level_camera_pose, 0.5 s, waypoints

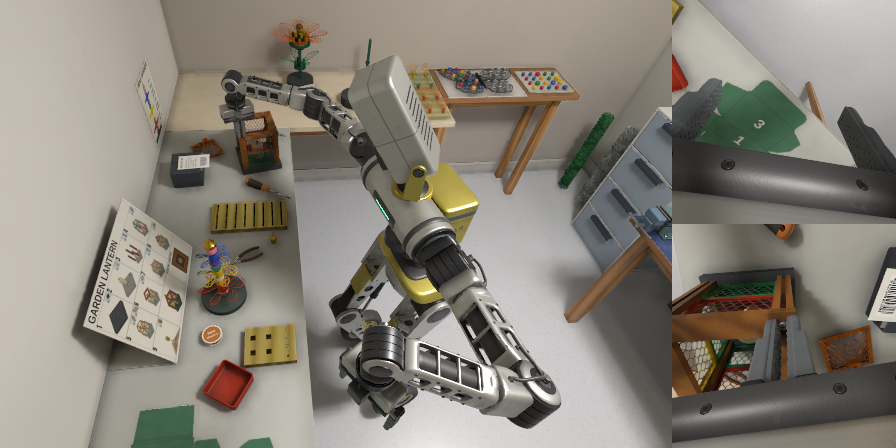R -303 939 1235, 1 100 0, -88 1 -47, 8. L 99 786 253, 0 100 0, 66 0 -75, 110. Base. Camera 1925, 4 76 65, 100 -5 0
R424735559501600500412501453008 L525696313500600500566500425110 B500500500

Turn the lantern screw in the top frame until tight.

R424735559501600500419501559007 L525696313500600500565500424110
